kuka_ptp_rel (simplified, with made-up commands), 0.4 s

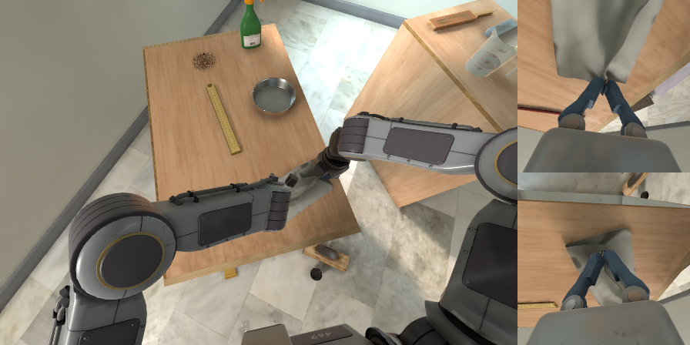R joints 125 27 30 102 44 -23 46, 404 -241 911, 0 0 -100, -93 -36 0, 2. L joints 120 -17 55 92 44 -27 -47, 320 -54 911, 0 0 -100, -93 -37 0, 1. Torso joints 488. Base. Camera 215 -11 1505, 36 -7 -93, -19 -98 0

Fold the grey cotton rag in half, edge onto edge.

R: PTP_REL {A1 -0.75, A2 2.94, A3 -1.91, A4 5.00, A5 -1.64, A6 5.31, A7 -0.93}
R: GRIP(0.2)
L: PTP_REL {A1 -2.69, A2 -3.12, A3 0.77, A4 0.71, A5 0.16, A6 3.57, A7 4.55}
L: GRIP(0.2)
